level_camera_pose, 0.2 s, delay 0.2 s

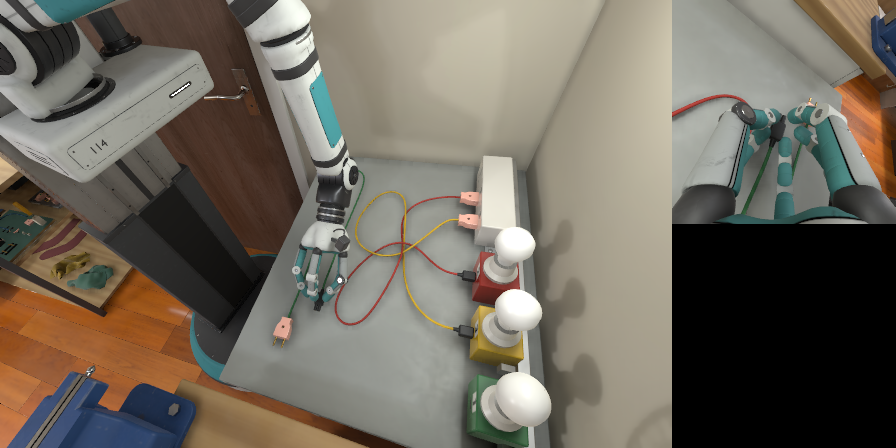R -122 573 277, -25 60 -76, -85 24 47, 28, tips 0 -21 146, 20 -7 146, 12 17 147, -13 21 148, -24 -9 148. Camera 633, -12 78 62, 99 15 0
R469643319475560424415524547028t500500500i500500500m500500500r500500500l500500500

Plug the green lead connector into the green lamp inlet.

R470642319477560423414524545012t500501500i499500500m499498499r502494498l506504498
